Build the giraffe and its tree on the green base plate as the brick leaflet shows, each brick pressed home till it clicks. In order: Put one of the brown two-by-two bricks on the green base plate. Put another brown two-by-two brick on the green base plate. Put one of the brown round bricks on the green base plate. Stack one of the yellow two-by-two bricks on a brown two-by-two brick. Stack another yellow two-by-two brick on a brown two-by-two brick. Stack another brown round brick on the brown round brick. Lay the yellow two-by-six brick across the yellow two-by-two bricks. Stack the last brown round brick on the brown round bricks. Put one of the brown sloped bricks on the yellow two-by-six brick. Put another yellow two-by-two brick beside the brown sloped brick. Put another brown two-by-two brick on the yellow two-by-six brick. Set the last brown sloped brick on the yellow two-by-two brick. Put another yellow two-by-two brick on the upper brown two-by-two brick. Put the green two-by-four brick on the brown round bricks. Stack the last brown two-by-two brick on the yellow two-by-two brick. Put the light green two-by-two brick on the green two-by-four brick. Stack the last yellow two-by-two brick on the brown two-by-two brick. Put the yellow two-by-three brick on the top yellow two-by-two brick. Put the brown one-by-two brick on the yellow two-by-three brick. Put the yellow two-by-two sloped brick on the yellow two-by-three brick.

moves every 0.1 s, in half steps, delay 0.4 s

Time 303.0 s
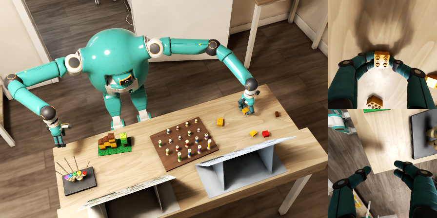C552 R344862487500600499510499400052t500465645i512534646m488534646e287800537 L598895549500600500551500414025t500520644i512478646m488478646e550814602

L410450473501506502500
L405456470501506502500
L402462469501506502500
L398468470501506502500
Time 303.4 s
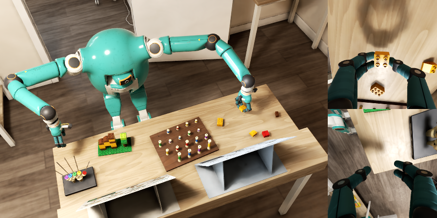C552 R344862487500600499510499400052t500465645i512534646m488534646e287800537 L593886548500600500550500413025t500520644i512478646m488478646e550806606

L398472470501506502500
L398474468501506502500
L398476468501506502500
L398478468501506502500
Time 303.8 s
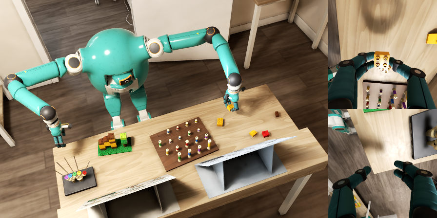C552 R344862487500600499510499400052t500465645i512534646m488534646e287800537 L571875542500600500545500411025t500520644i512478646m488478646e548799610

L398480468501506502500
L396482469501506502500e502518457
L396482469501508502500e500514451
L396484469501508502500e498524441
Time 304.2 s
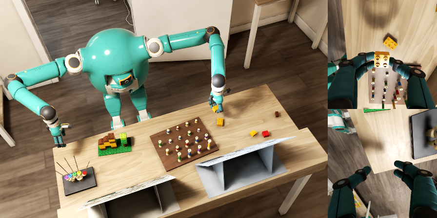C552 R344862487500600499510499400052t500465645i512534646m488534646e287800537 L549869536500600501541501409025t500520644i512478646m488478646e548798609

L396486469501506502500e496530434
L396488469501506502500
L396486469501506502500
L394486470501506502500
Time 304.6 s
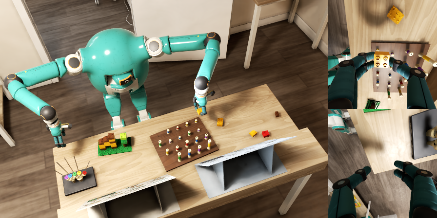C552 R344862487500600499510499400052t500465645i512534646m488534646e287801537 L526865529500600501537501407025t500520644i512478646m488478646e549802600

L394490470501506502500
L394492470501506502500
L396490469500506500500
L396490469500506500500e443506412
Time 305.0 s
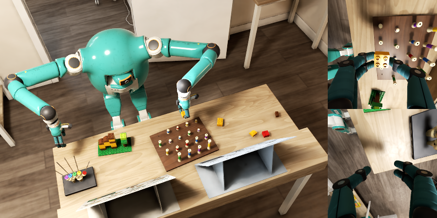C552 R344862487500600499510499400052t500465645i512534646m488534646e287801537 L504862523500600501532501405025t500520644i512478646m488478646e546808584

L396492469501506502500
L396494469499506503500
L396496469498506501500
L396496469500506500500
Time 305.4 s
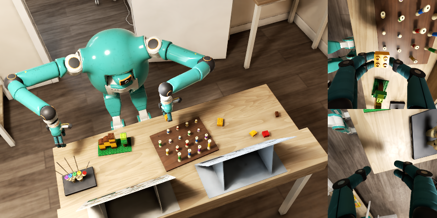C552 R344862487500600499510499400052t500465645i512534646m488534646e287801537 L481860517500600502528502404025t500520644i512478646m488478646e537813564

L394496472500506500500
L394498472498506501500e414482443
L396498469498506501500e413470452
L398500468501508502500e406478457
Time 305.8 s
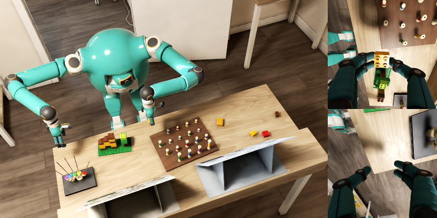C552 R344862487500600499510499400052t500465645i512534646m488534646e287800537 L459858510499600502524502403025t500520644i512478646m488478646e522814547

L398502468501508502500
L403508473498506501500
L410506474498504501500
L427510479498504501500
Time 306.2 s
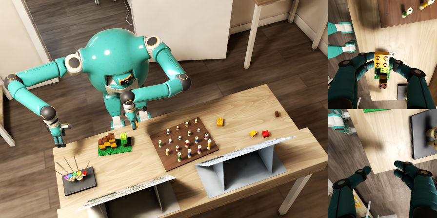C552 R344862487500600499510499400052t500465645i512534646m488534646e287801537 L439858505500600502520502402025t500520644i512478646m488478646e503811534

L443512484
L462512488
L478514493
L490510497
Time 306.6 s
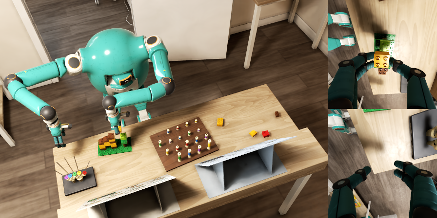C552 R344862487500600499510499400052t500465645i512534646m488534646e287800537 L415859498500600503515503401025t500520644i512478646m488478646e482810528

hold
hold
hold
L500504500
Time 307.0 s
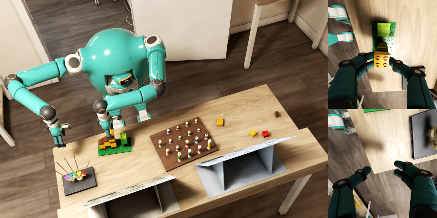C552 R344862487500600499510499400052t500465645i512534646m488534646e287800537 L406861496499600502513502401025t500520644i512478646m488478646e473811527

L500508500500502500500
L501510502
L501510502
L500510500
L500512500
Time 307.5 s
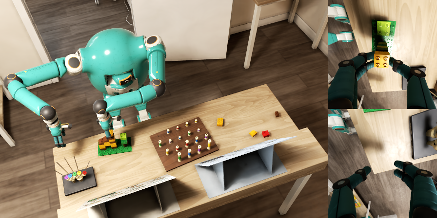C552 R344862487500600499510499400052t500465645i512534646m488534646e287800537 L405862496499600502514502401025t500520644i512478646m488478646e473811527

L500518500t500473487m500525490
L500522500
L500518500502500499500
L500516500
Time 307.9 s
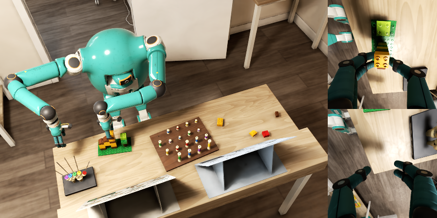C552 R344862487500600499510499400052t500465645i512534646m488534646e287800537 L405864496499600502513502401025t500520644i512478646m488478646e473812527

hold
hold
L500508500t500486495i500513496m500513496
L500502500t500499500i500501500m500501500
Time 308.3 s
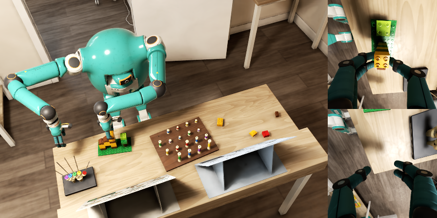C552 R344862487500600499510499400052t500465645i512534646m488534646e287800537 L405865496499600502513502401025t500520644i512478645m488478646e473813527

L500500500t500501500i500499500m500499500
Lt500502500i500497500m500497500
Lt500503500i500497500m500497500
Lt500507500i500494500m500494500
Lt500508501
Li500497501
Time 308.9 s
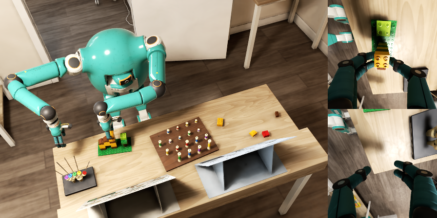C552 R344862487500600499510499400052t500465645i512534646m488534646e287801537 L405865496499600503513503401029t500522644i512476646m488476646e473813527

L502498499i500498501
L511486502
L525470506500498500500t500504500i500496500m500496500
L551464512500492500500t500504500
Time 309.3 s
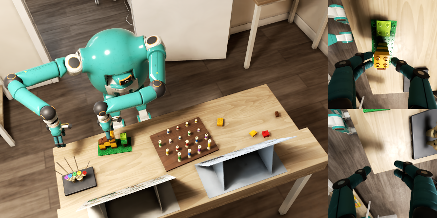C552 R344862487500600499510499400052t500465645i512534646m488534646e287800537 L405865496499600503513503401039t500528644i512471646m488471646e473813527

L576466518500484500500
L595472524500478500500
L604478525500476500500
L607484526502474499500
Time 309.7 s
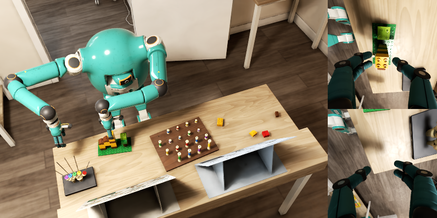C552 R344862487500600499510499400052t500465645i512534646m488534646e287800537 L409861497499600502514502401047t500532645i512468647m488468646e475811527

L607488526502474499500
L607492526502476499500
L609492525502476499500
L609494525500476500500
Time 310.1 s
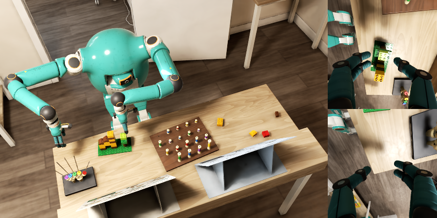C552 R344862487500600499510499400052t500465645i512534646m488534646e287800537 L430855501499600501530501405051t500534645i512466647m488466646e494809531

L609498525500476500500
L607500526502476499500
L607502526501474497500
L607504526499474498500
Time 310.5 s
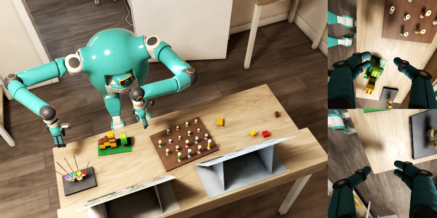C552 R344862487500600499510499400052t500465645i512534646m488534646e287800537 L453853507499600501547502412051t500534645i512466647m488466646e515808542

L609506525500476500500
L609508525502476499500
L609510525501476497500
L607512526499476498500
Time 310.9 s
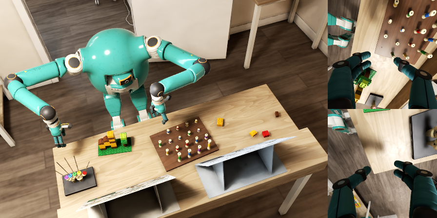C552 R344862487500600499510499400052t500465645i512534646m488534646e287800537 L476853512499600501563501422051t500534645i512466647m488466646e532807557

L607514526500474500500
L607518526500474500500
L607520526499476498500
L607524526499476498500
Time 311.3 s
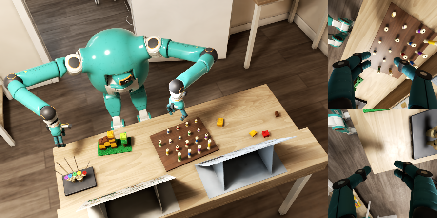C552 R344862487500600499510499400052t500465645i512534646m488534646e287800537 L500855517499600501576501435051t500534645i512466647m488466646e542806575

L605528526499476498500
L602534525499476498500
L602540523501474497500
L597550523501474497500
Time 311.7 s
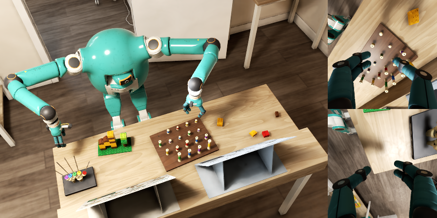C552 R344862487500600499510499400052t500465645i512534646m488534646e287800537 L520858522499600500585501448051t500534645i512466647m488466646e547803591

L588558522499476498500e501500515
L571566520499478498500
L551566514499480498500
L531558508500486500500
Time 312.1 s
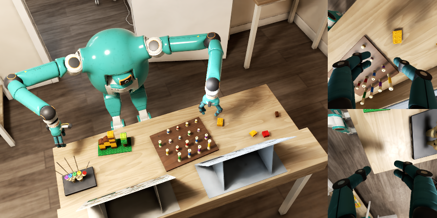C552 R344862487500600499510499400052t500465645i512534646m488534646e287800537 L542866527499600500594501465051t500534645i512466647m488466646e549801601

L514544504
L503524501499498498500
L500508500
hold
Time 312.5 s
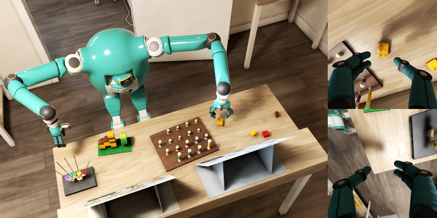C552 R344862487500600499510499400052t500465645i512534646m488534646e287800537 L559881531500600500598500483051t500534645i512466647m488466646e549803602

hold
L494516494500502500500t500498500i500503500m500502500
L490534489500504500500t500495499i500504499m500503500
L490542491t500497500i500503500
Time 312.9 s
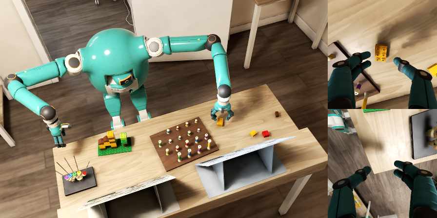C552 R344862487500600499510499400052t500465645i512534646m488534646e287800537 L560885531500600500599500484051t500534645i512466647m488466646e549805602

L498536494500502500500t500496500i500505500m500504500
L500528500t500497501m500504501
L500516500t500496501i500504501m500504501
L500506500i500503500m500504500
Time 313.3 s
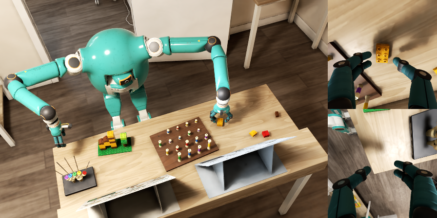C552 R344862487500600499510499400052t500465645i512534646m488534646e287800537 L558890530500600500598500483046t500532645i512469646m488468646e549807600

Lt500493499i500505499m500505499
Lt500497500i500504500m500504500
Lt500495500i500505500m500505500
Lt500496500
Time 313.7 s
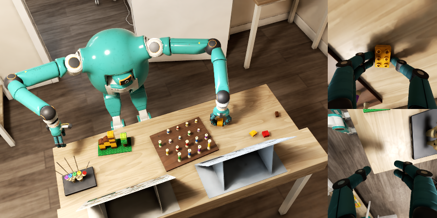C552 R344862487500600499510499400052t500465645i512534646m488534646e287800537 L558895529500600500598500482039t500529645i512472647m488471647e549810599

Lt500498500i500505500m500505500
Lt500493498i500505499m500505499
Lt500481492i500514495m500514495
Lt500471486i500521491m500521491
Lt500473487i500520492m500520492
